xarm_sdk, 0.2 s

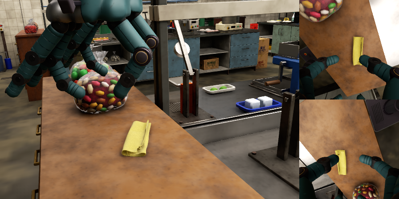R 687 13 1207, 0 0 -100, -90 44 0, 60, tips 0 -45 220, 37 164 207, 0 43 222, -37 164 207. L 770 190 1209, 0 0 -100, 90 -44 0, 60, tips 0 45 220, 37 -164 207, 0 -43 222, -37 -164 207. Camera 607 -548 1374, 30 90 -32, 94 -33 -4
right.set_servo_cartesian([687.0, 13.1, 1207.4, 180.0, -0.2, -116.2])
right.set_gripper_position(253)
right.move_thumb(0.0, -45.1, 219.6)
right.move_index(36.8, 164.1, 206.7)
right.move_middle(0.0, 43.1, 222.3)
right.move_ring(-36.8, 163.8, 206.6)
left.set_servo_cartesian([770.1, 189.9, 1208.7, 179.8, -0.2, 64.1])
left.set_gripper_position(251)
left.move_thumb(0.0, 44.9, 219.7)
left.move_index(36.8, -164.0, 206.6)
left.move_middle(0.0, -42.9, 222.4)
left.move_ring(-36.8, -164.4, 206.5)

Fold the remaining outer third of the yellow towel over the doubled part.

finish()
